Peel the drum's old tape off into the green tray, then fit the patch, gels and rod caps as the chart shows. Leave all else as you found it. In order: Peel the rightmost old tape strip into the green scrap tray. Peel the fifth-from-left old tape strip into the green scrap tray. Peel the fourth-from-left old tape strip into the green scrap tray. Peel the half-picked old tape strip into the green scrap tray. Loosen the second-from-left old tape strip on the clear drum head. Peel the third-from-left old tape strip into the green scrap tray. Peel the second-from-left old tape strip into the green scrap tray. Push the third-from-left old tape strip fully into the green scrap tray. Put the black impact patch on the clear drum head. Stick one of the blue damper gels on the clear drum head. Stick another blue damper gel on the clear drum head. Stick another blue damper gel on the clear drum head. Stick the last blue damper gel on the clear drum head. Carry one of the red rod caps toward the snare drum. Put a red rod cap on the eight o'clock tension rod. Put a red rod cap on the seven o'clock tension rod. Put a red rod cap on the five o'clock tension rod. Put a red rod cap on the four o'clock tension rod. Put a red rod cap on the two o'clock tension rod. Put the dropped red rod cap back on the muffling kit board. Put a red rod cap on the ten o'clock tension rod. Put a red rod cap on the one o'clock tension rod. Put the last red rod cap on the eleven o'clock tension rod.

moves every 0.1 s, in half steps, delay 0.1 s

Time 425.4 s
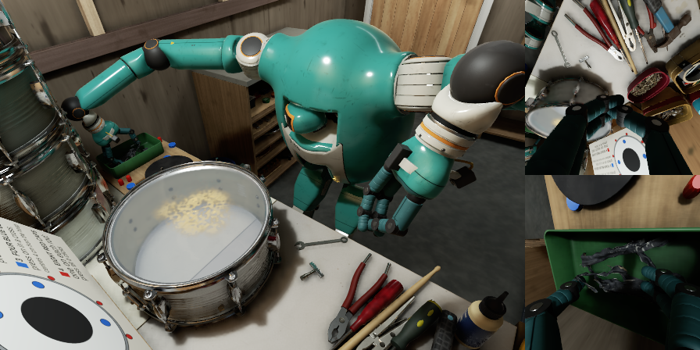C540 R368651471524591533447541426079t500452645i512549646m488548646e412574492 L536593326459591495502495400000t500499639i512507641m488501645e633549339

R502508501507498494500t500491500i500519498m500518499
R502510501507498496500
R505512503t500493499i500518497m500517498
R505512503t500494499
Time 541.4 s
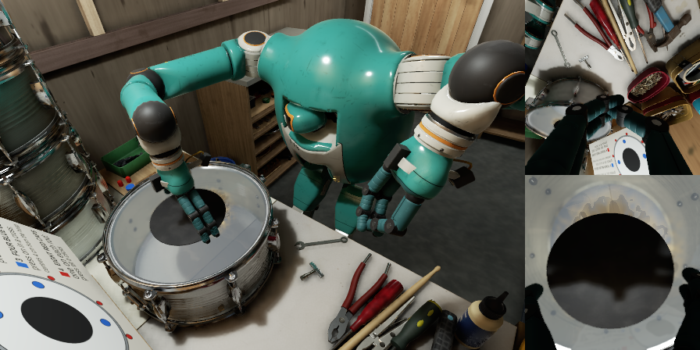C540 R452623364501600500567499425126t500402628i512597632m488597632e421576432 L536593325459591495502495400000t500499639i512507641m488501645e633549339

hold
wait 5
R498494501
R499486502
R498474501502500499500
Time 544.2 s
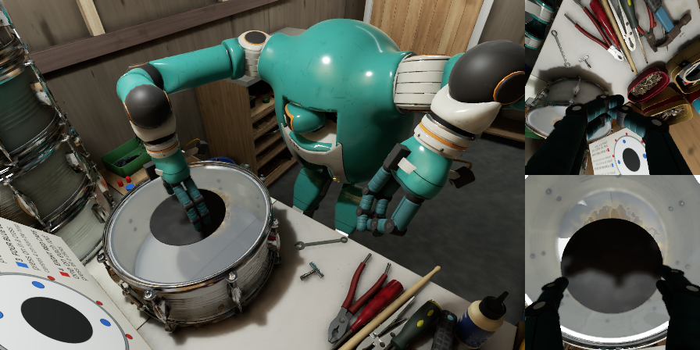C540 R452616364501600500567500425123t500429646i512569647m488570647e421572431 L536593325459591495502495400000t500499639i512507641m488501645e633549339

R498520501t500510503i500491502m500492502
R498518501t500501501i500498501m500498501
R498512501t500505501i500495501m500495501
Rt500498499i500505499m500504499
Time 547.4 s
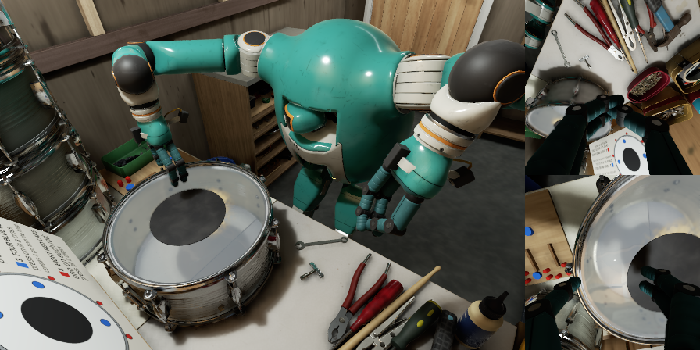C540 R436611392501600500567499425081t500447646i512545647m488544646e411566463 L536593325459591495502495400000t500499639i512507641m488501645e633549339

R440500614t500509500i500488500m500488500
R440500614501500502500t500509500i500488500m500489500
R440500614t500509500i500495500m500495500
R443506615t500511500i500495500m500495500
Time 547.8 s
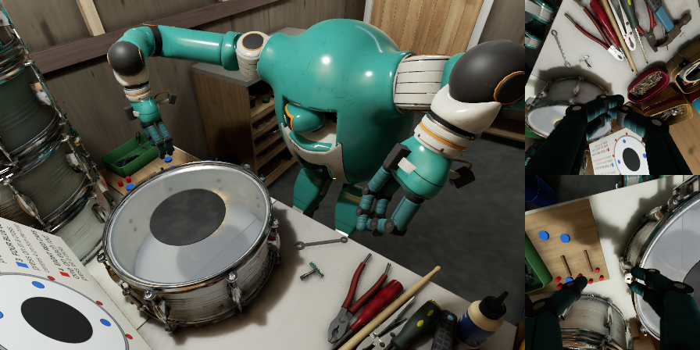C540 R422611421501600499567499425054t500458646i512530647m488529647e416557500 L536593325459591495502495400000t500499639i512507641m488501645e633549339

R450526611t500512500i500497500
R459552600t500505499i500495499m500495499
R476584579t500516495i500485496m500486496
R495608557502500501500t500503499i500498500m500499500
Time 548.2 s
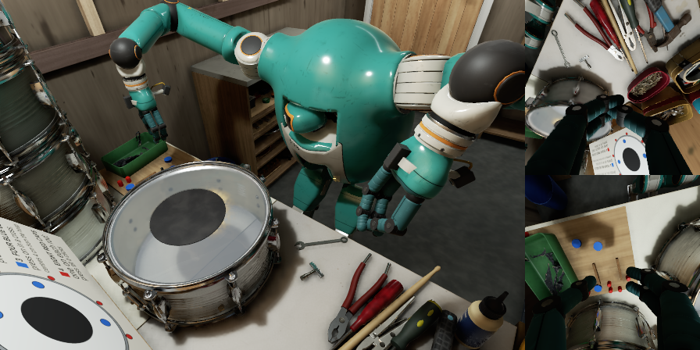C540 R412620444501600500566499425039t500469645i512525646m488525646e429547517 L536593326459591495502495400000t500499639i512507641m488500645e633549339

R502610537t500512498i500493499m500494499
R504598522t500497502i500507502m500507502
R503574510
R501550504
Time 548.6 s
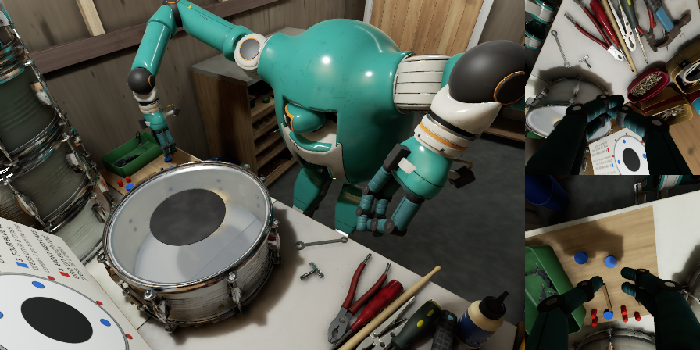C540 R412640451501600500566500425024t500479644i512520645m488520645e428549517 L536593325459591495502495400000t500499639i512507641m488501645e633549339

R500526500t500497501
hold
hold
hold
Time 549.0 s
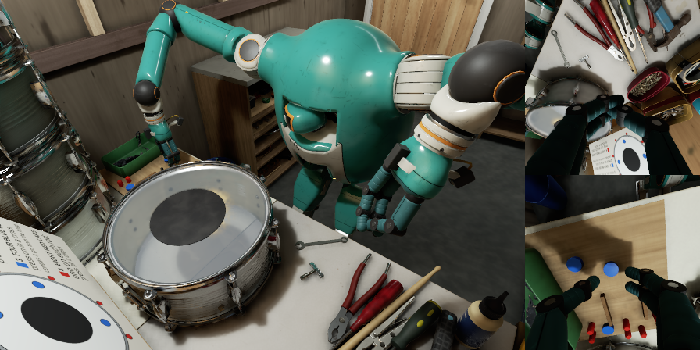C540 R413647452501600500566500425036t500473646i512526647m488526646e426552516 L536593325459591495502495400000t500499639i512507641m488501645e633549339

hold
R499514502
R499530504
R499534504
R498528501
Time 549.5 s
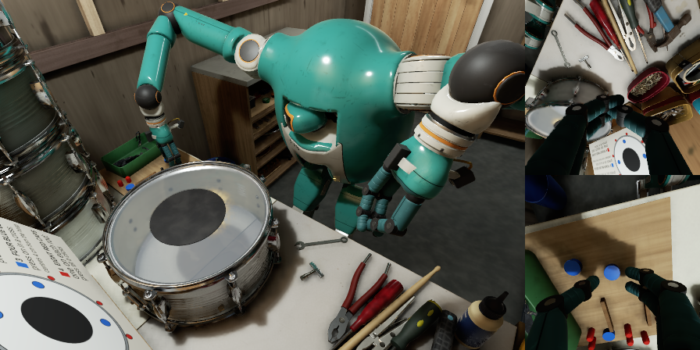C540 R413651452501600500566500425036t500473646i512526647m488526646e425553515 L536593325459591495502495400000t500499639i512507641m488500645e633549339

R500526500
R500524500
R500514500
hold
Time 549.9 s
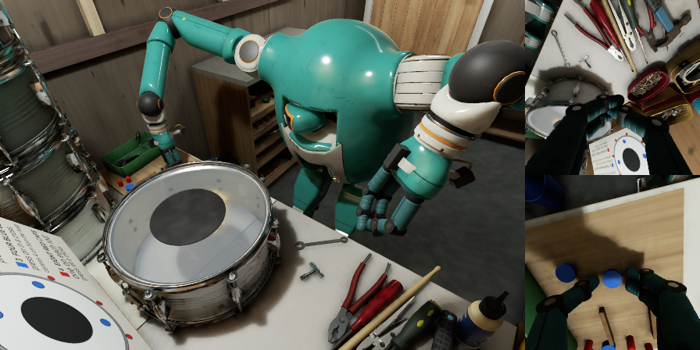C540 R412656452501600500566500425036t500473646i512525646m488525646e423556514 L536593325459591495502495400000t500499639i512507641m488501645e633549339

hold
Ri500501500
hold
hold
Rm500501501
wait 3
Rm500502500
hold
hold
Rm500502501
hold
Rm500502501
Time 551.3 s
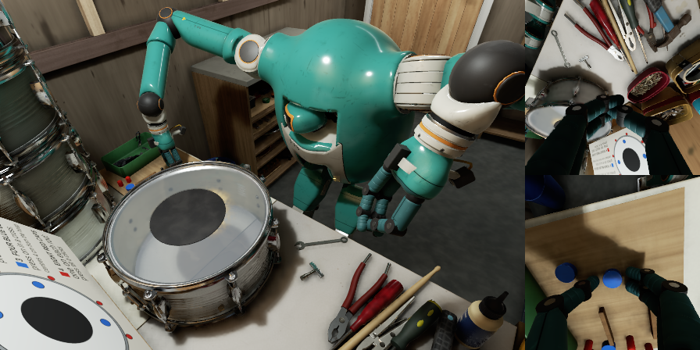C540 R412656452501600500566500425036t500473646i512526646m488526646e423556514 L536593325459591495502495400000t500499639i512507641m488501645e633549339

Rt500501500m500501501
Rt500505500i500491500m500492500
Ri500490500m500495500
Rt500505500i500495500m500495500
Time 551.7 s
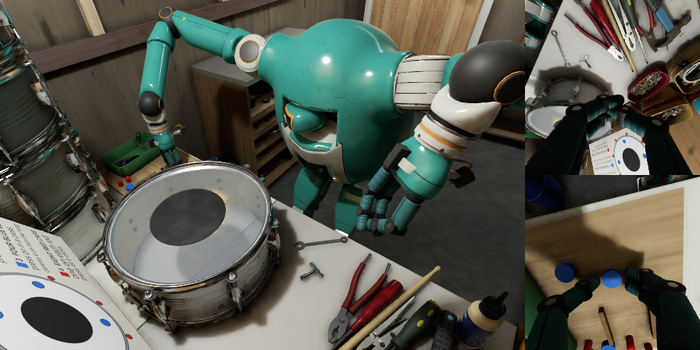C540 R412656452501600500566499425031t500475646i512523647m488524647e423556514 L536593325459591495502495400000t500499639i512507641m488500645e633549339

Rt500505500i500496500m500495500
Rt500505500m500495500
Rt500505500m500495500
Rt500503499i500497499m500499500
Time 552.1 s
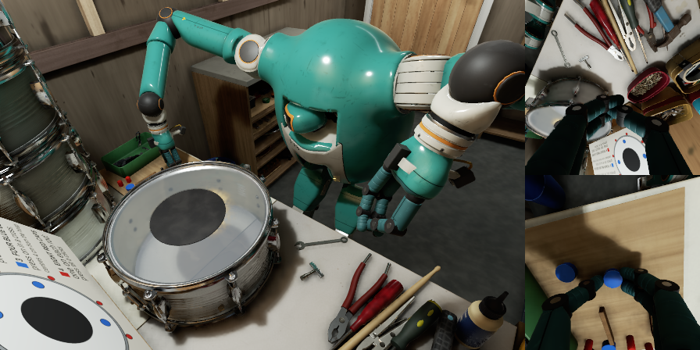C540 R412656452501600500566500425022t500479646i512518647m488519647e423556514 L536593325459591495502495400000t500499639i512507641m488501645e633549339

Rt500506497i500495498m500498498
Ri500494498
Rt500507498i500493499m500496499
Ri500494499
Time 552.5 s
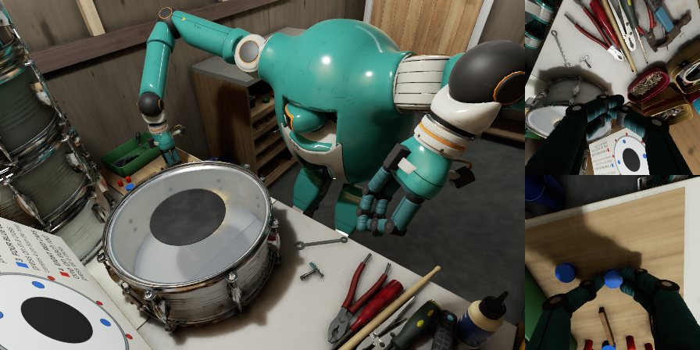C540 R412656452501600500566500425020t500480645i512518646m488518646e423556514 L536593325459591495502495400000t500499639i512507641m488501645e633549339

hold
hold
hold
hold
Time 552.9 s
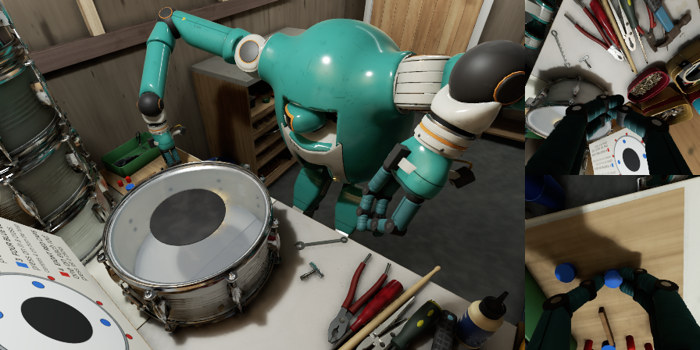C540 R412656452501600500566500425020t500480645i512517646m488517646e423556514 L536593325459591495502495400000t500499639i512507641m488501645e633549339

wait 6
R501484502
R500460500
R498428494
R499402490
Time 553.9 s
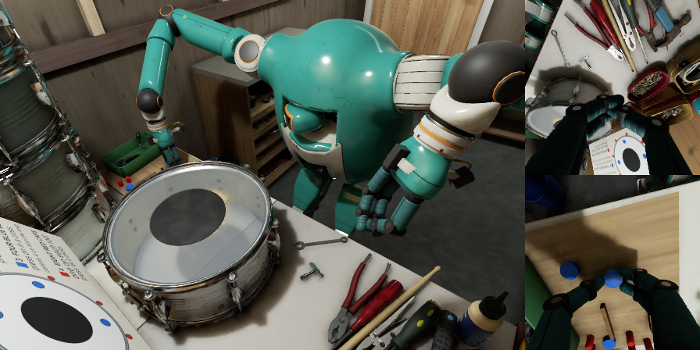C540 R412650452501600500566500425020t500481645i512518647m488517646e426552516 L536593325459591495502495400000t500499639i512507641m488501645e633549339

R497384480
R495376468
R497378453499500498500
R503390435
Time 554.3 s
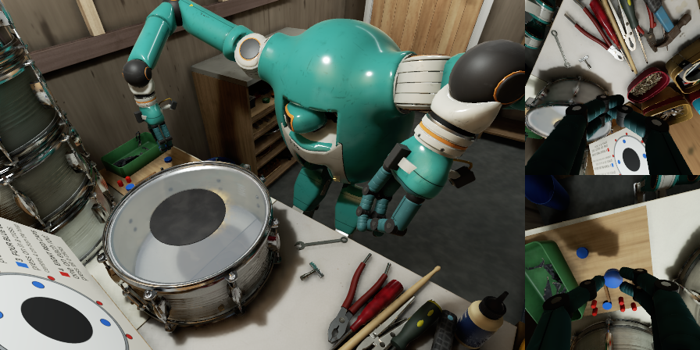C540 R411624447500600500566500425020t500481645i512518647m488517646e428547517 L536593325459591495502495400000t500499639i512507641m488500645e633549339

R511426406e441550429
R517462381
R522486368i500493498
R526500366
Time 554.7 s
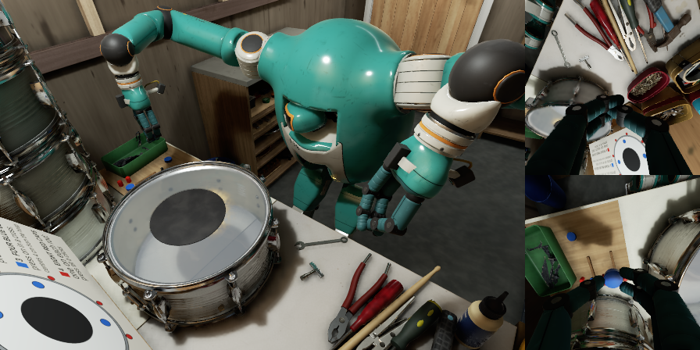C540 R413610429501600500567500425020t500481645i512518647m488517646e418556504 L536593326459591495502495400000t500499639i512507641m488500645e633549339

R527504366
R527506366499500498500e487530361
R526504366
R526502366
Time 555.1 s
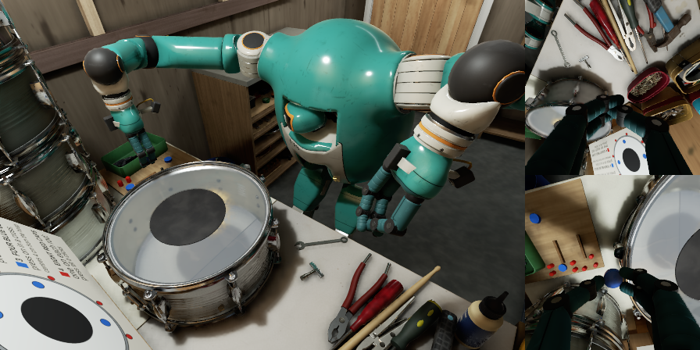C540 R419611399501600501566500425020t500481645i512517647m488517646e410566472 L536593325459591495502495400000t500499639i512507641m488500645e633549339

R526504368
R526506366
R526504366
R525504371
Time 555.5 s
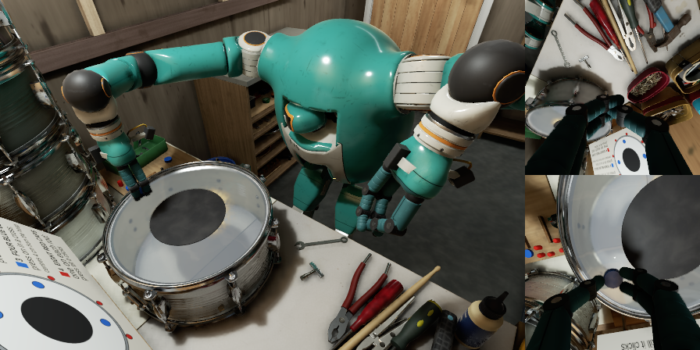C540 R424611370501600501566500425020t500481645i512517647m488517646e416569442 L536593325459591495502495400000t500499639i512507641m488500645e633549339

R523508382
R519512395
R512516422
R507518450
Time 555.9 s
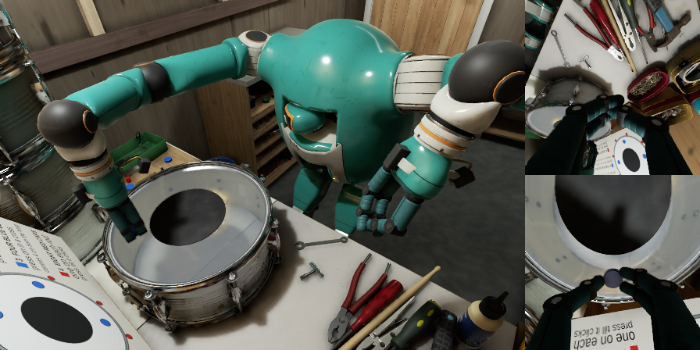C540 R430612344501600501567500425020t500481645i512517647m488517646e433568417 L536593325459591495502495400000t500499639i512507641m488500645e633549339

R501512475
hold
hold
R498502501
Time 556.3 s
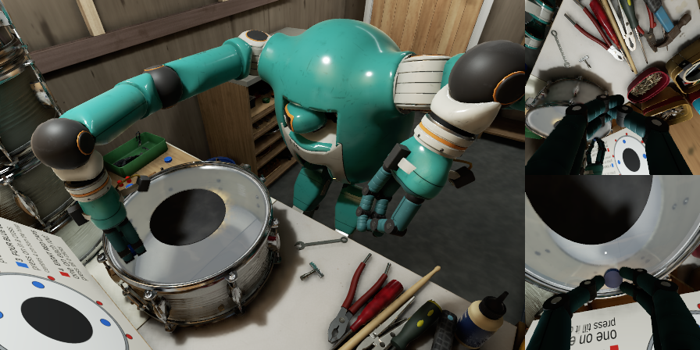C540 R431614337500600501567500425020t500481645i512517647m488517646e440567410 L536593325459591495502495400000t500499639i512507641m488500645e633549339

hold
hold
R498510501
R499518502
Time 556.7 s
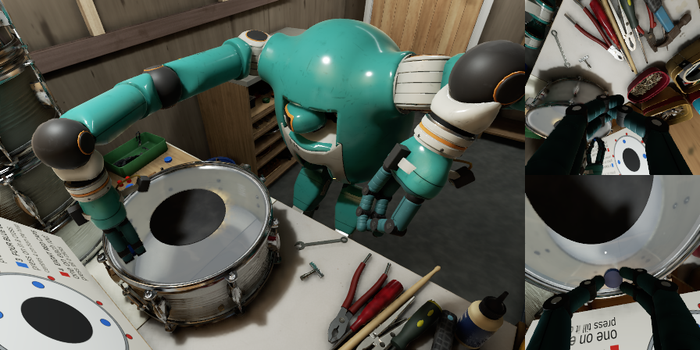C540 R430615337500600500567500425020t500481645i512517647m488517646e439568410 L536593325459591495502495400000t500499639i512507641m488500645e633549339

R499520502
R499516502
R500516500
R500514500
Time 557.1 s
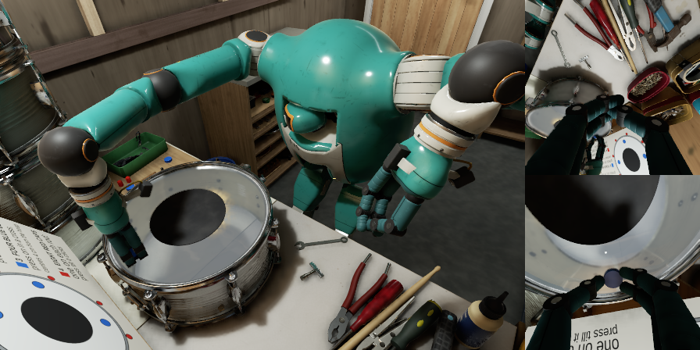C540 R430619337500600500567500425020t500481645i512517647m488517646e438570411 L536593325459591495502495400000t500499639i512507641m488500645e633549339

R500510500
hold
hold
R499500498500500500500
hold
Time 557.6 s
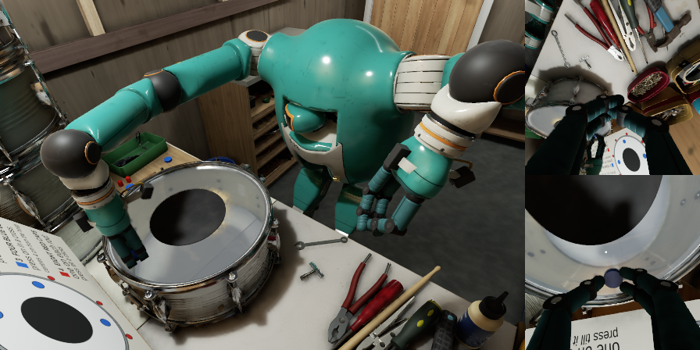C540 R430619337500600500567500425020t500481645i512517647m488517646e438570411 L536593326459591495502495400000t500499639i512507641m488500645e633549339

R500502500
hold
R500500500
hold
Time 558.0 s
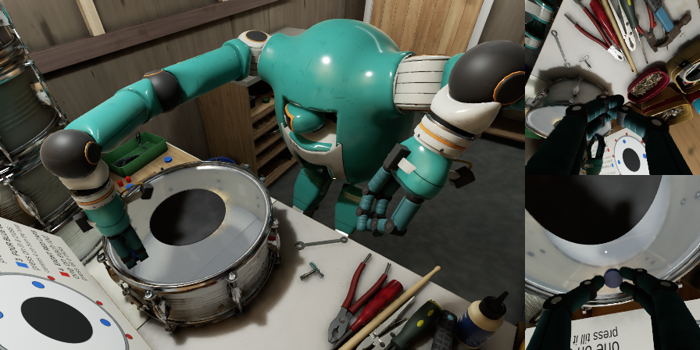C540 R430619337500600500567500425020t500481645i512517647m488517646e438571411 L536593325459591495502495400000t500499639i512507641m488500645e633549339

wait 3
Rt500503499i500496499m500499500
Rt500501500i500499500m500499500
Rt500498500i500502500m500502500
Rt500497500i500503500m500503500
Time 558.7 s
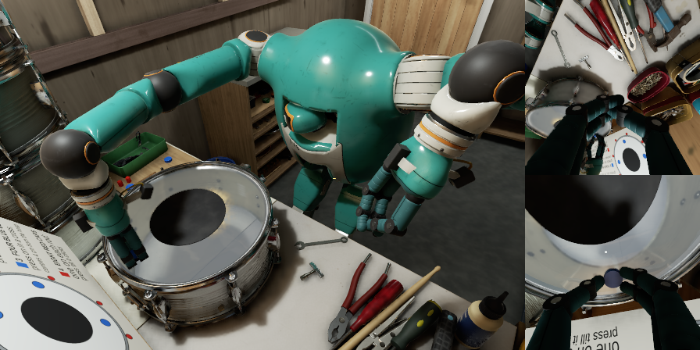C540 R430619337500600500567500425021t500480646i512518647m488518647e438570411 L536593325459591495502495400000t500499639i512507641m488500645e633549339

Rt500496500i500504500m500504500
Rt500494500i500506500m500505500
Rt500494500m500505500
Rt500495500
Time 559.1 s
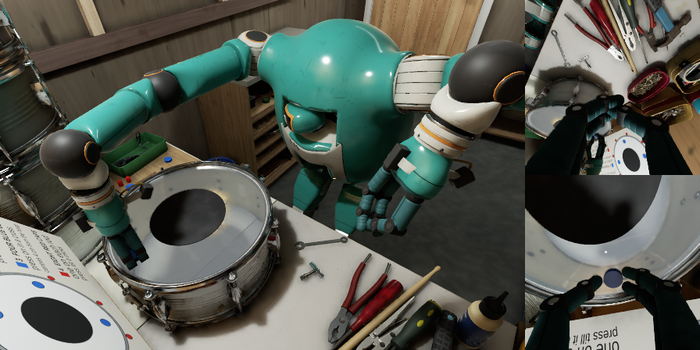C540 R430619337500600500567500425029t500476646i512522647m488522647e438570411 L536593325459591495502495400000t500499639i512507641m488500645e633549339

Rt500498500
Rt500501500
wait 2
R500496500
R501490502499500498500
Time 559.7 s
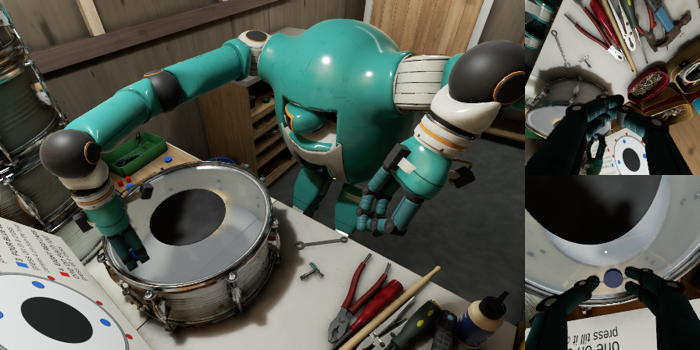C540 R430619337500600500567500425035t500473646i512525647m488525647e438570411 L536593325459591495502495400000t500499639i512507641m488500645e633549339

R507488496
R515488486
R519494478
R519502478
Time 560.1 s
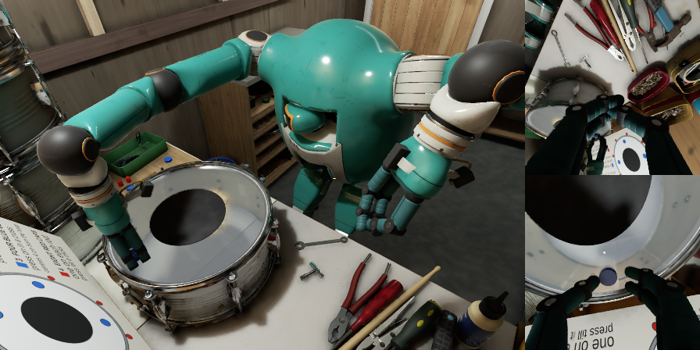C540 R432617335501600500567499425035t500473646i512525647m488525647e440569410 L536593325459591495502495400000t500499639i512507641m488500645e633549339

R515510486
R507516494
R501518498
R501518498t500502500
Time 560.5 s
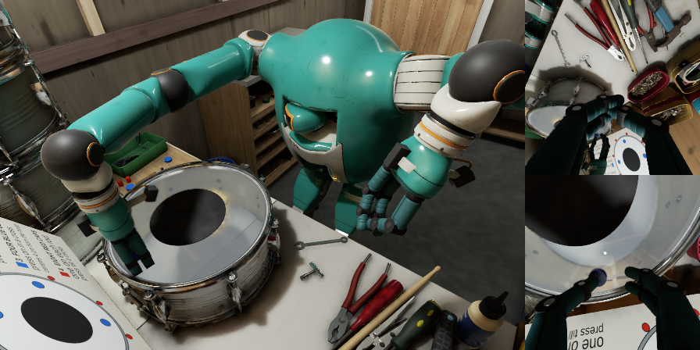C540 R434617333500600500567500425036t500473645i512525647m488525647e444569407 L536593326459591495502495400000t500499639i512507641m488500645e633549339

hold
R501518498
Rt500503501
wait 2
R501502498499500496500
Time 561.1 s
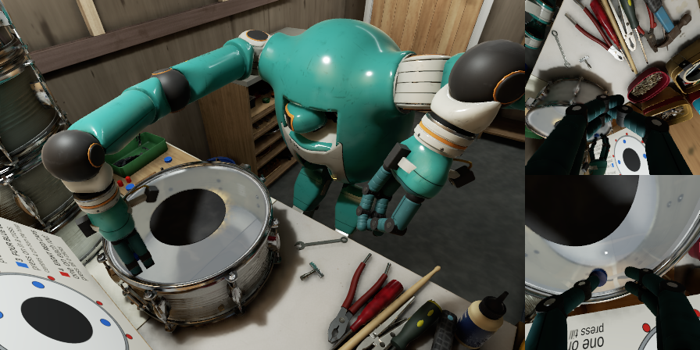C540 R434617333499600500566501425035t500473645i512525647m488525647e445569406 L536593326459591495502495400000t500499639i512507641m488500645e633549339

R501484502t500502501i500501500m500501500
R494464524499504496500t500501500
R486452554499510498500t500499500
R479470582500514500500
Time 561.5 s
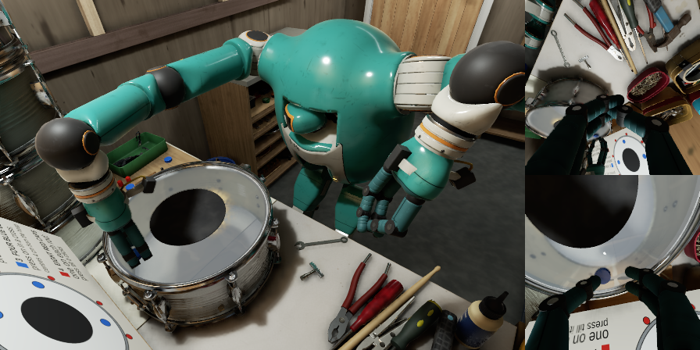C540 R434612336501600501565500424034t500475646i512526647m488526647e442567408 L536593325459591495502495400000t500499639i512507641m488500645e633549339

R475490598500514500500t500498500e410512595
R472500609500516500500e415504606
R472500618502520499500e427492618
R472500624501520498500e439492618
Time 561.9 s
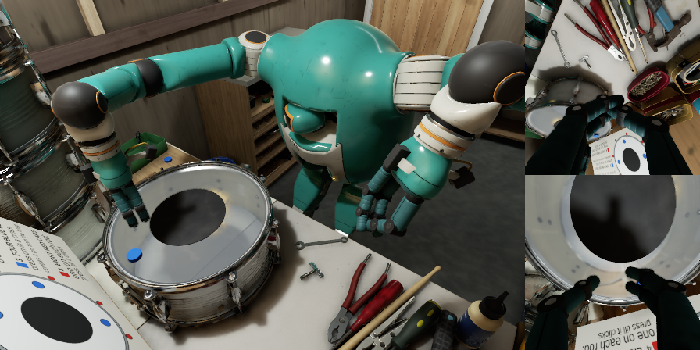C540 R428610358500600499555500417036t500473646i512526647m488526647e423568429 L536593325459591495502496400000t500499639i512507641m488500645e633549339

R472500624501520498500e450496621
R472502624502520499500
R470500624502520499500
R470498624502520499500
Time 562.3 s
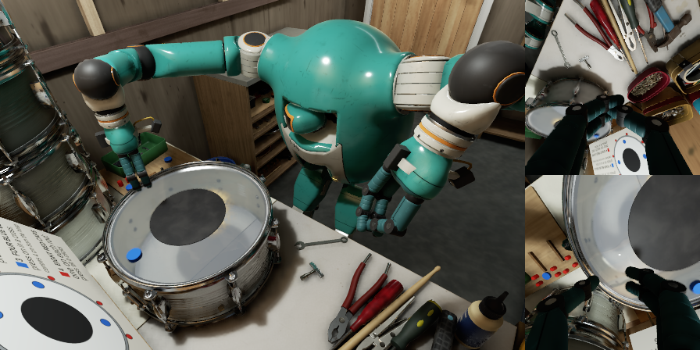C540 R422610386500600499542499409036t500473646i512526647m488526647e412567456 L536593325459591495502495400000t500499639i512507641m488500645e633549339

R471500622502520499500
R471500622501520498500
R470500624501520498500
R470500624502520499500
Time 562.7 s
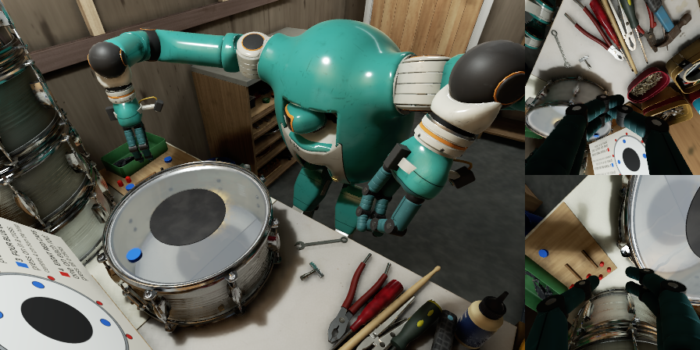C540 R415610416501600499526499403036t500473646i512526647m488526647e413561492 L536593325459591495502495400000t500499639i512507641m488500645e633549339

R471498622502520499500
R471500620502520499500
R471502620502520499500
R474520615502518499500
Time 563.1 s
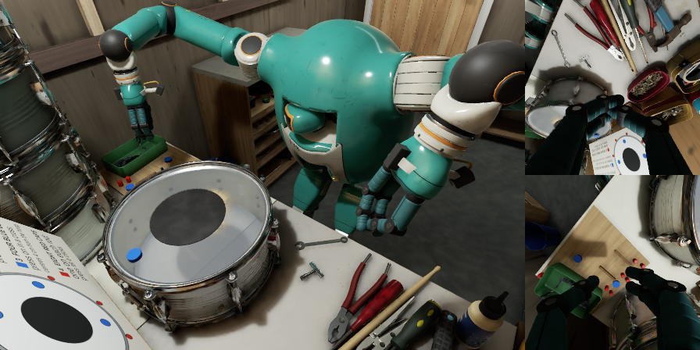C540 R410610440501600500512500401036t500473646i512526647m488526647e423552511 L536593325459591495502495400000t500499639i512507641m488500645e633549339

R476546608502514501500
R481576588501508502500
R488600561500504500500
R492608539
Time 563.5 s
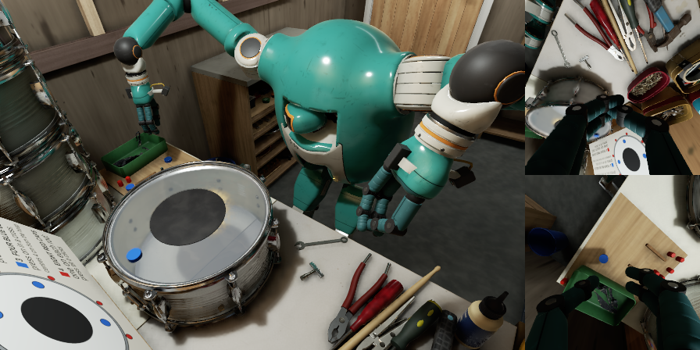C540 R405623462501600500503500400036t500473646i512526647m488526647e438540524 L536593325459591495502495400000t500499639i512507641m488500645e633549339

R494600524
R497580513
R500556506
R501532502
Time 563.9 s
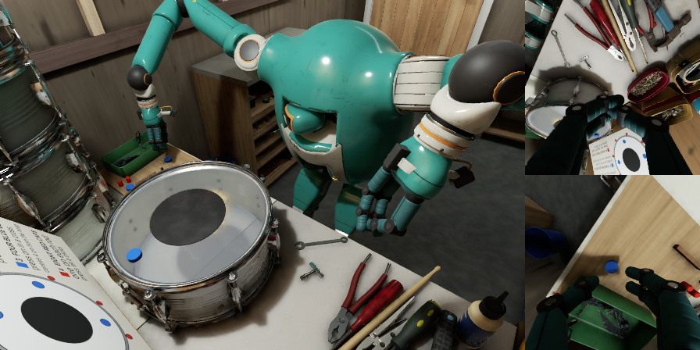C540 R405643466501600500503500400036t500473646i512526647m488526647e435542522 L536593325459591495502495400000t500499639i512507641m488500645e633549339

hold
hold
hold
R499500498
R499504498
